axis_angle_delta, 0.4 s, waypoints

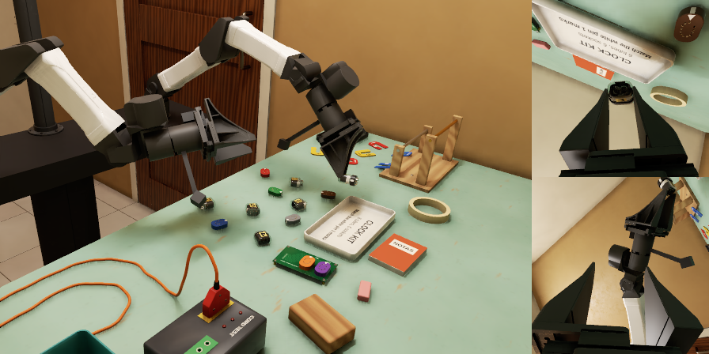R 598 119 187, 48 86 16, -53 44 -72, 60. L 700 320 95, 73 -9 -68, -28 86 -41, 30. Camera 1176 -514 546, -57 69 -45, 75 66 6

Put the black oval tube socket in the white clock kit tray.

right position: 0.0 0.0 0.0
left position: 4.5 0.6 -3.4; rotation: 0.93 -0.35 -0.15 16.6; gripper: 2.0
